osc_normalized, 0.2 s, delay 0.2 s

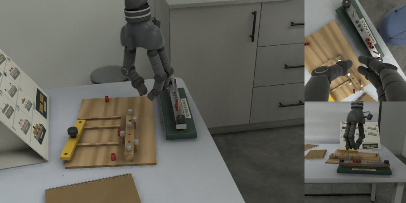R 758 68 108, -10 0 -100, -95 30 9, 13, tips 0 -18 177, 15 17 178, -15 17 178. Camera 504 907 553, 25 -84 -48, -96 -26 -3

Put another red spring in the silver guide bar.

[0.047, 0.048, -0.012, -0.001, 0.003, -0.225, 0.83, 0.000, 0.000, 0.000, 0.000, 0.000, 0.000, 0.000, 0.000, 0.000]
